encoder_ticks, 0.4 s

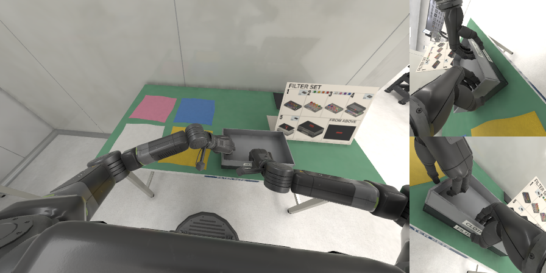R joints 49 55 -87 132 6 -78 84, 371 -179 65, 14 -4 -99, 99 4 14, 26, tips 15 26 124, 21 67 125, 4 67 126, -13 68 122, -27 70 109. L joints 44 24 -66 104 47 -56 -27, 416 -44 69, 35 -4 -94, -3 100 -5, 26, tips 15 -26 125, 21 -68 126, 4 -68 125, -13 -68 122, -28 -70 110. Torso joints 366. Base. Head 6 52. Camera 68 7 631, 61 7 -79, 10 -99 0
2610,2670,1052,3548,2119,1161,3004,26,15,26,124,21,67,125,4,67,126,-13,68,122,-27,70,109,2544,2322,1302,3236,2587,1410,1738,26,15,-26,125,21,-68,126,4,-68,125,-13,-68,122,-28,-70,110,366,0,0,2048,2116,2639

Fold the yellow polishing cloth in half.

2636,2680,1077,3585,2165,1130,2985,26,15,26,124,21,67,125,4,67,126,-13,68,122,-27,70,110,2574,2336,1331,3290,2593,1350,1793,26,15,-26,125,21,-68,126,4,-68,125,-12,-68,122,-29,-70,109,366,0,0,2048,2118,2638
